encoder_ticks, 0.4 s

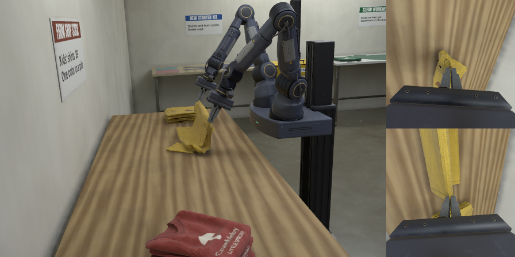R joints -13 15 -15 130 -64 15 -35, 429 -230 163, 46 0 -89, 89 -2 46, 3. L joints 19 17 23 129 -77 25 -25, 435 221 162, 46 -1 -89, 89 -1 46, 3. Torso joints 563. Base. Camera 688 1838 588, -10 -96 -27, -99 12 -5
1906,2217,1881,3527,1315,2224,1654,3,2268,2241,2304,3517,1167,2329,1760,3,563,0,0,2048

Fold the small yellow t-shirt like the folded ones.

1872,2272,1801,3612,837,2164,2132,0,2261,2282,2256,3601,916,2312,2004,0,563,0,0,2048
